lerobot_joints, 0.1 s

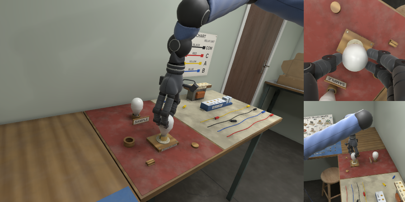R joints 113 18 -115 112 -67 14 86, 673 8 111, 0 -1 -100, -9 100 -1, 48, tips 0 -36 176, 15 34 178, -15 34 178. Torso joints 642. Base. Camera 432 504 405, 50 -78 -39, -81 -58 12
{"j1.pos": 113.1, "j2.pos": 18.3, "j3.pos": -114.7, "j4.pos": 111.6, "j5.pos": -66.8, "j6.pos": 14.3, "j7.pos": 86.2, "grip.pos": 31, "thumb_x.pos": 0.0, "thumb_y.pos": -35.8, "thumb_z.pos": 176.2, "index_x.pos": 15.2, "index_y.pos": 34.3, "index_z.pos": 177.8, "middle_x.pos": -15.2, "middle_y.pos": 34.3, "middle_z.pos": 177.7, "t1.pos": 641.5, "forward.pos": 0.0, "left.pos": 0.0, "turn_left.pos": 0.0}

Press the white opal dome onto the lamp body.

{"j1.pos": 113.3, "j2.pos": 18.3, "j3.pos": -114.6, "j4.pos": 111.6, "j5.pos": -66.9, "j6.pos": 14.4, "j7.pos": 86.2, "grip.pos": 33, "thumb_x.pos": 0.0, "thumb_y.pos": -37.9, "thumb_z.pos": 176.1, "index_x.pos": 15.2, "index_y.pos": 36.3, "index_z.pos": 177.8, "middle_x.pos": -15.2, "middle_y.pos": 36.2, "middle_z.pos": 177.7, "t1.pos": 641.8, "forward.pos": 0.1, "left.pos": 0.0, "turn_left.pos": 0.0}
